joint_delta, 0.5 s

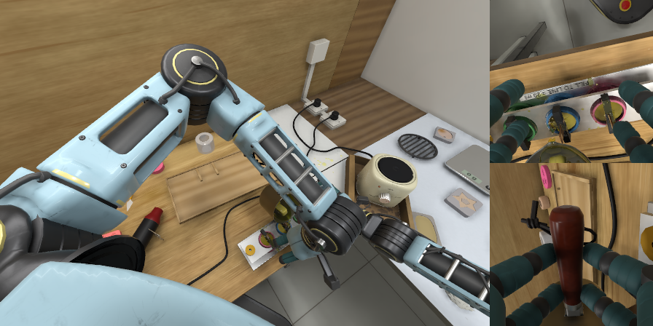R joints 58 50 -95 107 37 -1 -148, 475 -9 105, 42 82 -38, -32 -26 -91, 15, tips 18 -16 131, 19 16 130, -19 14 130, -19 -13 131. L joints 99 4 -114 114 -95 72 -118, 311 -18 106, 10 10 -99, -68 73 1, 70, tips 19 43 131, 19 -43 131, -19 -43 131, -19 43 131. Torso joints 684. Base. Head 26 51. Camera 122 32 627, 56 27 -78, 44 -90 0

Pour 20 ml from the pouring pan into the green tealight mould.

R605477417512550434528485t500526487i500461471m500462473r500534478 L500500500500500500500501t500500500i500500500m500500500r500500500 B500500500
